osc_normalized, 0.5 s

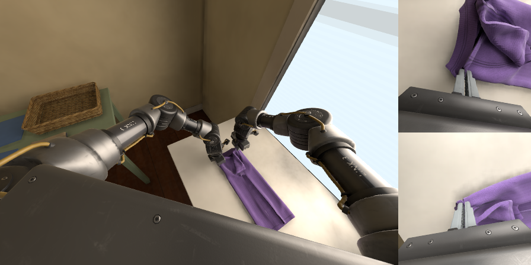R 570 -114 57, 4 -9 -100, -75 -66 3, 4. L 473 -12 28, 14 -19 -97, -75 -66 2, 5. Base. Head 14 54. Camera 121 18 785, 56 14 -81, 25 -97 0

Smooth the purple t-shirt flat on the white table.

[0.053, -0.013, -0.143, 0.192, 0.123, 0.001, 0.91, 0.026, 0.006, -0.003, 0.187, 0.124, 0.001, 0.91, 0.000, 0.000, 0.000, 0.000, 0.000]
